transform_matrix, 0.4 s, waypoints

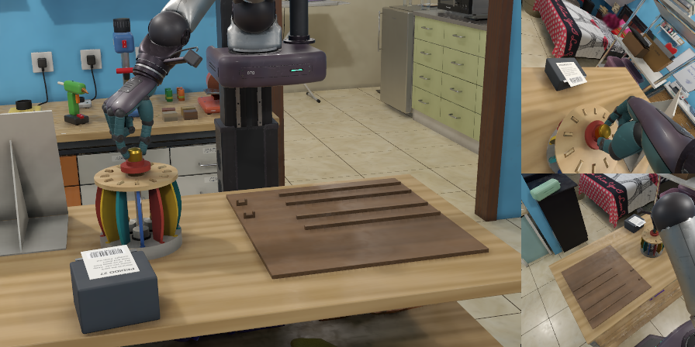R 619 -353 191, 0 0 -100, 54 -84 0, 11, tips 16 28 125, 16 63 125, 7 45 63, -10 43 56, -22 42 51. Base. Camera 1966 -395 561, -93 20 -30, 21 98 -3
matrix: 0.840 0.542 0.001 0.619 0.542 -0.840 -0.004 -0.353 -0.001 0.004 -1.000 0.191; gripper: 0.011; thumb: 0.016 0.028 0.125; index: 0.016 0.063 0.125; middle: 0.007 0.045 0.063; ring: -0.010 0.043 0.056; little: -0.022 0.042 0.051
base: 0.000 0.000 0.000

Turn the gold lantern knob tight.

matrix: 0.842 0.539 0.000 0.619 0.539 -0.842 -0.003 -0.353 -0.002 0.003 -1.000 0.191; gripper: 0.026; thumb: 0.016 0.013 0.124; index: 0.015 0.078 0.125; middle: 0.007 0.045 0.065; ring: -0.010 0.042 0.058; little: -0.021 0.041 0.053
